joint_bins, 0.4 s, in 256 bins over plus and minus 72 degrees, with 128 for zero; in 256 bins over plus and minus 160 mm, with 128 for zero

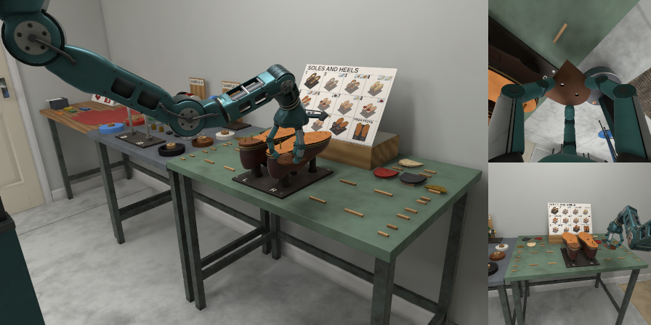R joints 22 49 62 23 -77 151, 645 -175 173, -1 6 -100, -98 -17 0, 56, tips 0 -35 152, 32 18 152, -32 19 152. Torso joints 731. Base. Camera -162 -859 553, 63 69 -35, 72 -69 -6

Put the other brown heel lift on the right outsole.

118 139 115 116 136 137 72 128 128 128 128 128 128 128 128 128 128 128 128 128
